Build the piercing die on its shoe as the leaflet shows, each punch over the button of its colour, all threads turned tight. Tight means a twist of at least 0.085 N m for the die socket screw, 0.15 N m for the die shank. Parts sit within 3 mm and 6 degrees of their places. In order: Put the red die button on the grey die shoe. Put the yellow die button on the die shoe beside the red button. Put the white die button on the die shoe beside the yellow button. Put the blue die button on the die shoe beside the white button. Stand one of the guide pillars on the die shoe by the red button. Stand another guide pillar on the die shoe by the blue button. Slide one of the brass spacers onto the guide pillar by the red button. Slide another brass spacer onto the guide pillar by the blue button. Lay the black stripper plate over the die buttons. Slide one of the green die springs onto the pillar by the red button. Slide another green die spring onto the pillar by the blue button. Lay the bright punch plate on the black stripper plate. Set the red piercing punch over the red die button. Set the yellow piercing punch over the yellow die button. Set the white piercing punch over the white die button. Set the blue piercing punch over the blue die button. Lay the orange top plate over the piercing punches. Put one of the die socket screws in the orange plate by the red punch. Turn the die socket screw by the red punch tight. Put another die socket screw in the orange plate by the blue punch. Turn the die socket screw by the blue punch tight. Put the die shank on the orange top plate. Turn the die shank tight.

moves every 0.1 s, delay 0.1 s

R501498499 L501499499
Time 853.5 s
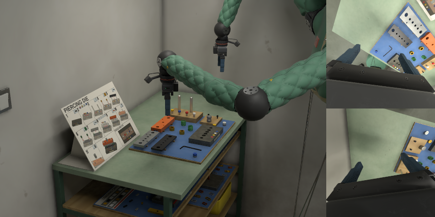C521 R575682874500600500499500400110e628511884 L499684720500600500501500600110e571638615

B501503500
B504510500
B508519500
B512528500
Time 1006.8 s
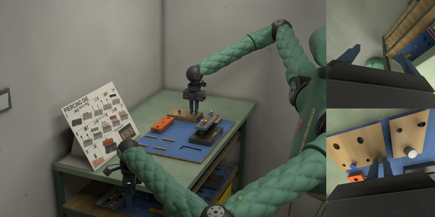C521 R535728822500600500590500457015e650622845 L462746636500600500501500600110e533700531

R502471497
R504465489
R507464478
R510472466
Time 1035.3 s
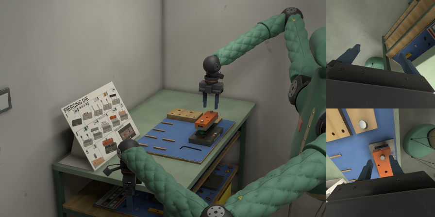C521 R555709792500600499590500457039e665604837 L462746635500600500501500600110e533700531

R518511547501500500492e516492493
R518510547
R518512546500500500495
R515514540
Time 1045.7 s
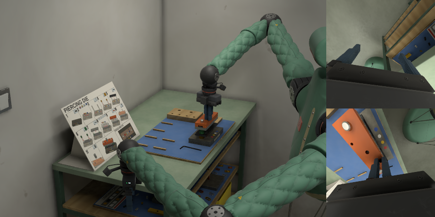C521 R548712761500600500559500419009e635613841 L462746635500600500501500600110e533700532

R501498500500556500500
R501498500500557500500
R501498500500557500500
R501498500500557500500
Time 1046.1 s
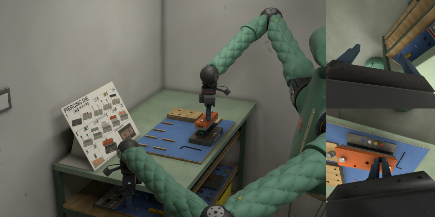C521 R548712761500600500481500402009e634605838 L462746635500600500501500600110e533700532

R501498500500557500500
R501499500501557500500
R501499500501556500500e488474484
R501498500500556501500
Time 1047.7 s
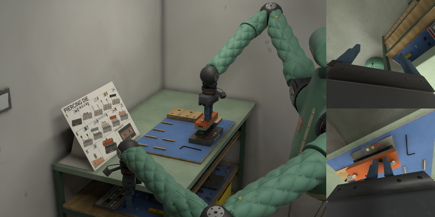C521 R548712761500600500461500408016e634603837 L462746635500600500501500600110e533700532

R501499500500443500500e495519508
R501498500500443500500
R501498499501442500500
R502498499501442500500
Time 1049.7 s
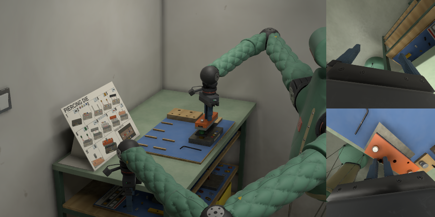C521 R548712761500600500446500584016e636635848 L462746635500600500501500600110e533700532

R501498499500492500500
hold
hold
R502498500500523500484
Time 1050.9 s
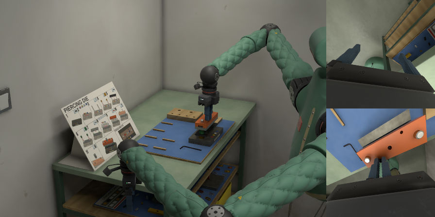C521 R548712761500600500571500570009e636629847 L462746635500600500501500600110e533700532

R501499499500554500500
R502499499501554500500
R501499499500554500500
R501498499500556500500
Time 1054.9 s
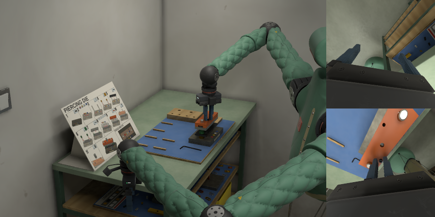C521 R547712761500600500584500554016e636627846 L462746636500600500501500600110e533700532

R502499500500444500500
R502498501500446500500
R502498500500445500500
R501498499500445500500
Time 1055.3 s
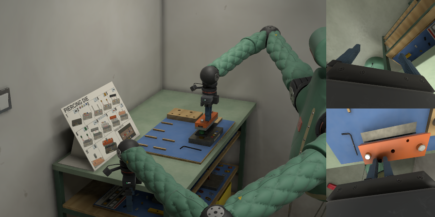C521 R548712761500600500517500599016e636633848 L462746636500600500501500600110e533700532

R501498499501446500500
R502498500501446500500
R502499500500457500500
R502499500499480500500
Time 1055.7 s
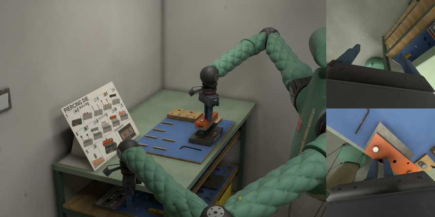C521 R548712761500600500447500585016e636635848 L462746635500600500501500600110e533700532

R502498500500494500500
hold
R501498499
hold
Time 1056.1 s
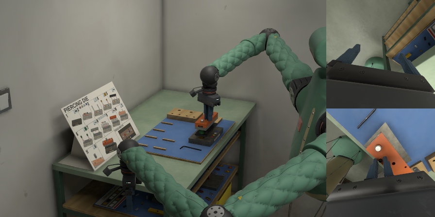C521 R548712761500600500442500582016e636635848 L462746636500600500501500600110e533700532

hold
R502498500500523501484
R502498500500545501500
R502498500500554500500
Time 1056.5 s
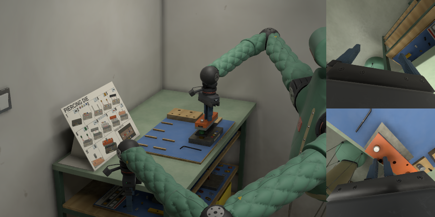C521 R548712761500600500471500596009e636634848 L462746636500600500501500600110e533700532

R501498500500555500500
R501498500500556500500e494487496
R501498500500555500500
R502498500500555500500
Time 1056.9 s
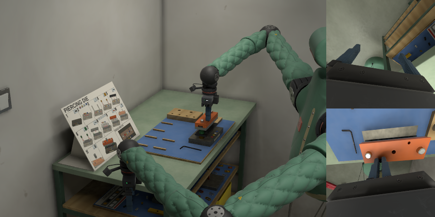C521 R548712761500600500540500592009e636631847 L462746635500600500501500600110e533700532

R502499500500556500500
R502499500500557500500
R501498500500557500500
R501498500501556500500
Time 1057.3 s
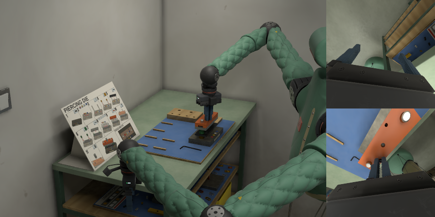C521 R548712761500600500595500532009e636626846 L462746635500600500501500600110e533700532

R501498500501556500500
R502498500500557500500
R502498500500558500500
R502498500500557500500
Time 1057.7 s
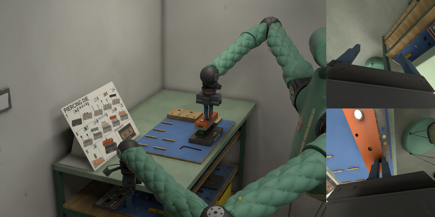C521 R548713761500600500587500451009e635619844 L462746635500600500501500600110e533700532

R501499500500558500500
R501499500501558500500
R501498500501557500500
R501498500500558500500
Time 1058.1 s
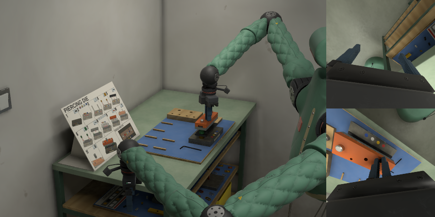C521 R548713761500600500510500401009e634610840 L462746635500600500501500600110e533700532

R501498500500557500500
R502498500500557500500
R502499500500557500500
R501498500501556500500
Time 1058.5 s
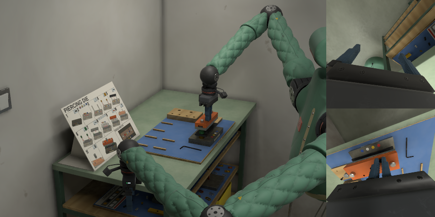C521 R548713761500600499433500425009e633602836 L462746635500600500501500600110e533700532

R501498500501558500500
R501498500501558500500e487473482
R502498500500557500500
R502498500500558500500
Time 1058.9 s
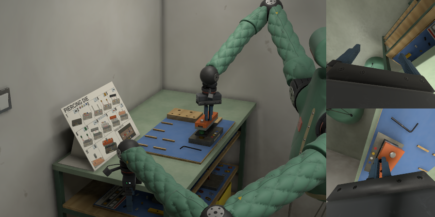C521 R548713761500600499400500502009e631591829 L462746635500600500501500600110e533700532

R502498500501535500510
R501498500501491500508
R501498500501457500500e495520513
R502499500500444500500
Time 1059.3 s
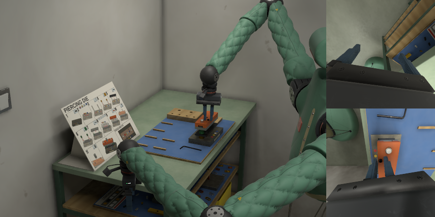C521 R548713761500600500400500503016e631591829 L462746635500600500501500600110e533700532

R502499499500442500500e496525515
R501498499500443500500
R501498498501443500500
R501499499500443500500
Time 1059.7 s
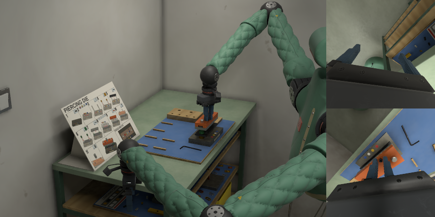C521 R548712761500600500424500434017e633599834 L462746636500600500501500600110e533700532

R501499499500442500500
R501498500500442500500
R502498500501442500500e494516507
R502498499500443500500
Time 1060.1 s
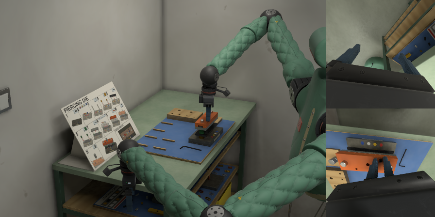C521 R548713761500600500509500400017e634611840 L462746636500600500501500600110e533700532

R501498499500443500500
R501499500500443500500
R501499500501442500500
R502499499500442500500
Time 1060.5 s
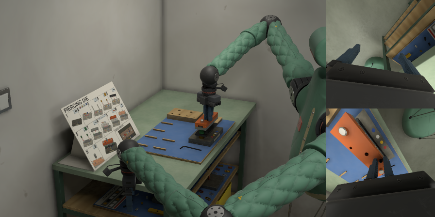C521 R548713761500600500574500433017e635617843 L462746635500600500501500600110e533700532

R502498499500443500500
R502498500500443500500
R501498500500443501500
R501498499500442501500
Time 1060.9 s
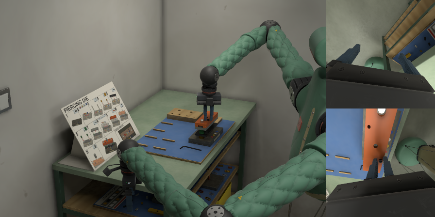C521 R548713761500600500598500521017e636626846 L462746635500600500501500600110e533700532

R502498500501443500500
R502499500501443500500
R501499499500445500500
R502498499500445500500
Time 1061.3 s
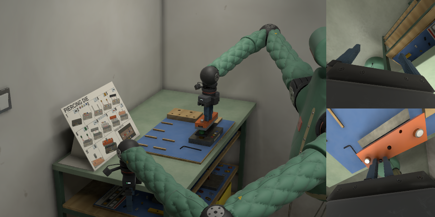C521 R547713761500600500550500586017e636630847 L462746635500600500501500600110e533700532

R502498500500445500500
R502498500500446500500
R501498500500446500500
R501498500500446500500
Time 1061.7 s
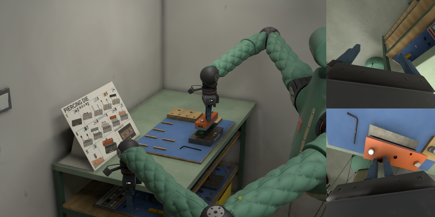C521 R548713761500600500483500598017e636633848 L462746636500600500501500600110e533700532

R502499500500463500500
R502499499500485500500
hold
hold
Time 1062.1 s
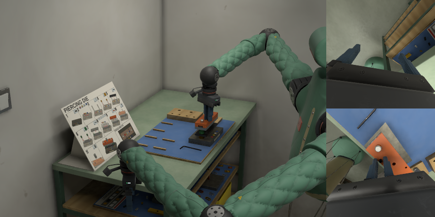C521 R548713761500600500442500582017e636635848 L462746636500600500501500600110e533700532

R502498500500523501484
R502498500500545501500e495491496
R502498500500554500500
R501498500500555500500
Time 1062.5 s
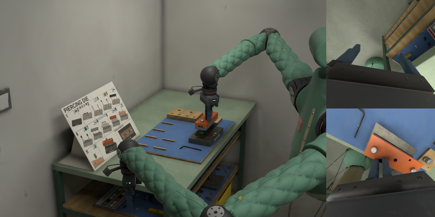C521 R548713761500600500491500600009e636633848 L462746636500600500501500600110e533700532

R501498500500554500500
R501498500500555500500
R502498500500555500500e493487495
R502498500500555500500
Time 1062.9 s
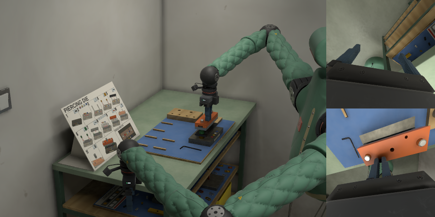C521 R548713761500600500565500576009e636629847 L462746635500600500501500600110e533700532

R502498500500555500500
R501498500500556500500
R502498500500556500500
R502498500500557500500
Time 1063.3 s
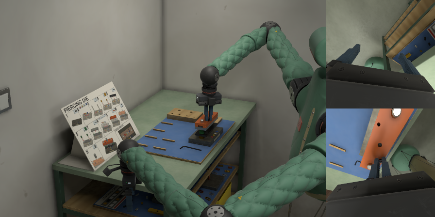C521 R548713761500600500599500513009e636626846 L462746635500600500501500600110e533700532

R501498500500557500500
R501498500500557500500
R502498500501557500500
R502498500500558500500
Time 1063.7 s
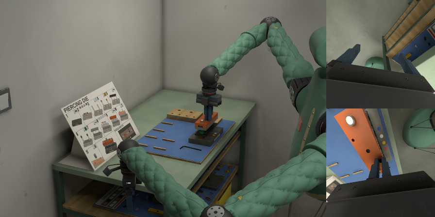C521 R548713761500600500569500428009e635617843 L462746635500600500501500600110e533700532

R501498500500558500500
R501498500500558500500
R502498500500558500500
R502498500500557500500
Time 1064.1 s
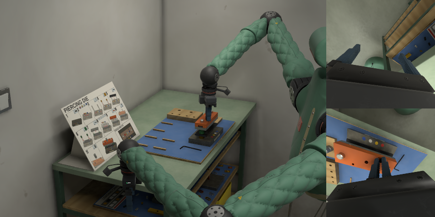C521 R548713761500600500491500400009e634610840 L462746635500600500501500600110e533700532

R501498500500556500500e489476487
R501498500500557500500
R501498500500557500500
R502498500500558500500
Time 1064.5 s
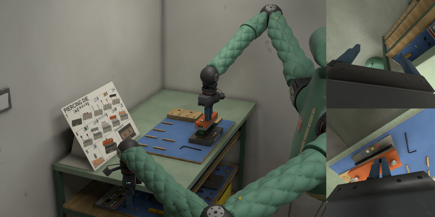C521 R548713761500600500420499440009e633600835 L462746635500600500501500600110e533700532

R502498500501557500500
R502498500501557500500e486473481
R501498500500557500500
R501498500500540500510
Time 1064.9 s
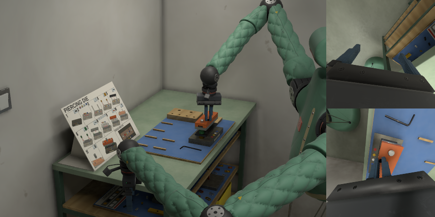C521 R548713761500600500402500519009e631590829 L462746635500600500501500600110e533700532

R502498500501497500508
R502498500501460500500
R501499499500444500500e497525516
R501499500500443500500
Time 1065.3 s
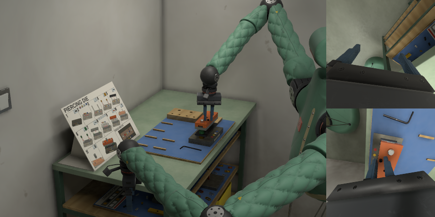C521 R548713761500600500401500483017e632595832 L462746636500600500501500600110e533700532

R501498499500443500500
R501498498500442500500
R501498499501443500500
R502498499501442500500
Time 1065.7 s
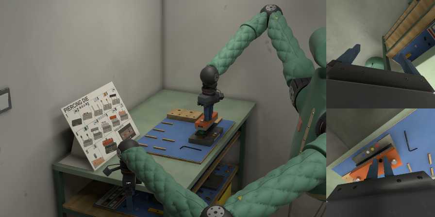C521 R547713761500600500447500415017e634605838 L462746635500600500501500600110e533700532

R502499499500443500500
R502499500500443500500e496517507
R501498500500443500500
R501498499501443500500
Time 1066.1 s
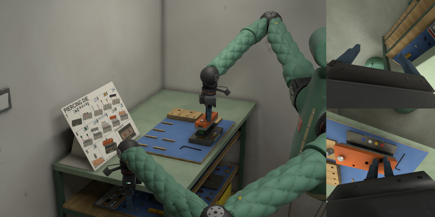C521 R548713761500600500527500404017e635613841 L462746636500600500501500600110e533700532

R501499499501442500500
R501499500500442500500
R501498500500442500500
R502498500500443500500
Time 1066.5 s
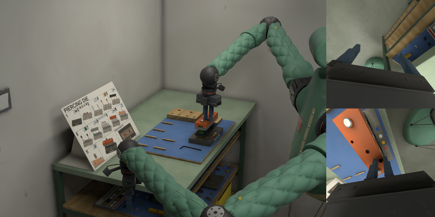C521 R547713761500600500590500457017e635621844 L462746635500600500501500600110e533700532

R502498499500443500500
R502498499500442500500
R501498499501443500500
R502499500501444500500
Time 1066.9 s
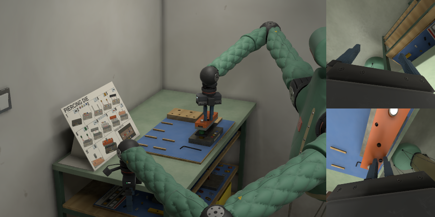C521 R548713761500600500592500539017e635626846 L462746635500600500501500600110e533700532

R502499500500445500500
R502498500499445500500
R501498500500446500500
R501498499500445501500
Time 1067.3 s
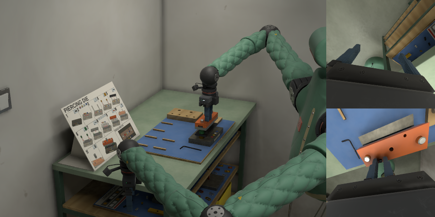C521 R548713761500600500535500594017e636631847 L462746636500600500501500600110e533700532

R502498499500446501500
R502498500500445500500
R502498500501445500500
R501499500500460500500
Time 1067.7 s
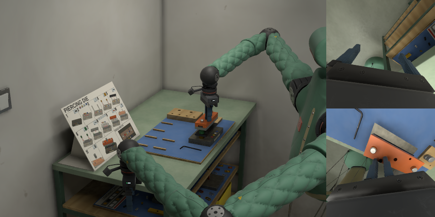C521 R548713761500600500458500591017e636635848 L462746635500600500501500600110e533700532

R502499499500481500500
R502498500500496500500
hold
R501498500500500500484
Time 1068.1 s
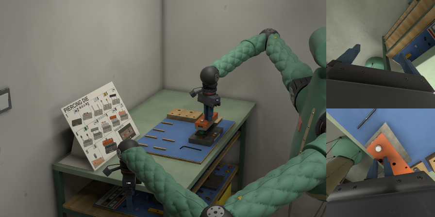C521 R548713761500600500443500582017e636636848 L462746635500600500501500600110e533700532

R501499500500514500500
R501499499500536500500e493490497
R502498499500550500500
R502498500500555500500
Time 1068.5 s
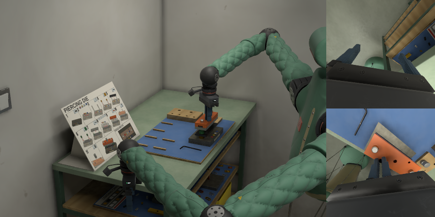C521 R548713761500600500472500596009e636635848 L462746635500600500501500600110e533700532

R502498500500555500500
R502498500500554500500
R502498500500554500500
R501498500500554500500
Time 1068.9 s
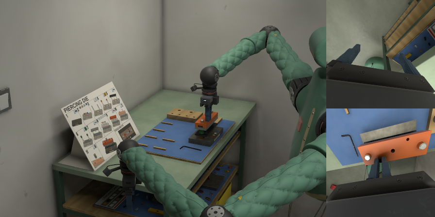C521 R548713761500600500559500581009e636630847 L462746635500600500501500600110e533700531

R502498500501554500500
R502498500501554500500
R501498500500554500500
R501498500500554500500
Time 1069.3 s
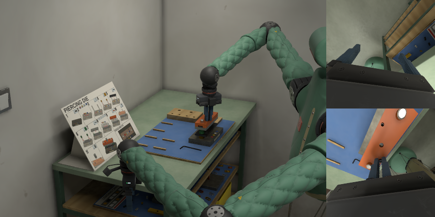C521 R548713761500600500599500514009e636625845 L462746635500600500501500600110e533700532

R502498500500554500500
R502498499500553500500
R501498500500553500500
R501498500500555500500
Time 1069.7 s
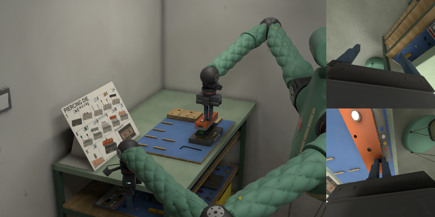C521 R548713761500600500579500439009e635618843 L462746636500600500501500600110e533700532

R502498500501548500500
R502498500501538500500
R501498500500532500500
R501498500500529500500
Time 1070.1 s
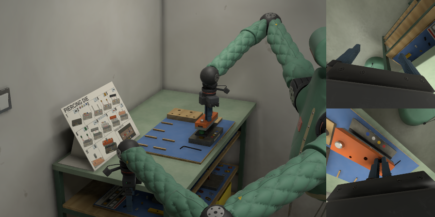C521 R548713761500600500535500406009e634614842 L462746635500600500501500600110e533700532

R502498500500529500500
R502498499500529500500
R501498500500529500500
R501498500500529500500
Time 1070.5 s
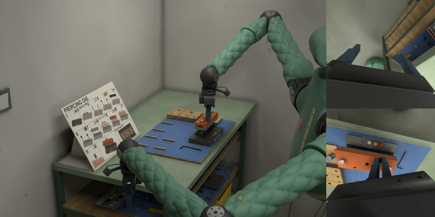C521 R548713761500600500487500401009e634609840 L462746636500600500501500600110e533700532

R501498500501524500500
R502498500501516500500
R501498499500500500500
hold
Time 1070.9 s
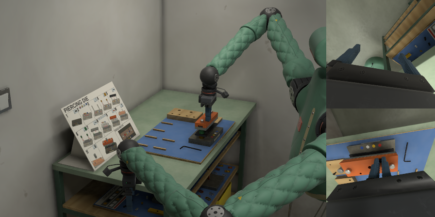C521 R548713761500600500466500406009e633607838 L462746635500600500501500600110e533700532

hold
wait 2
R501498499500501500500
R501498499500509500500
R501498499500518500500
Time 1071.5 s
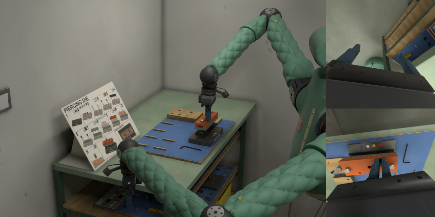C521 R548713761501600500467500406009e633607838 L462746636500600500501500600110e533700532

R501498499500523501500
R501498499500524501500
R502498499500523500500
R502498499500523500500
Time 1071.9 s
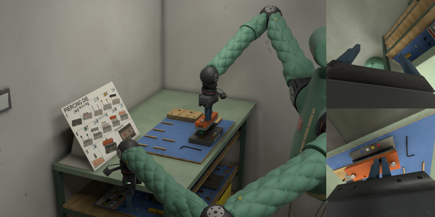C521 R547713761500600500438500421009e633603837 L462746635500600500501500600110e533700532

R501498499500523500500
R501498500500523500500
R501498500500523500500
R501498499500523500500
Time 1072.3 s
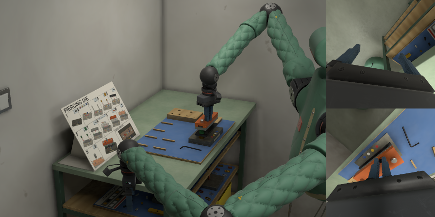C521 R547713761500600500416500446009e632599835 L462746635500600500501500600110e533700532

R501498499500523500500
R501498499500524500500
R501498499500523500500
R501498499501523500500
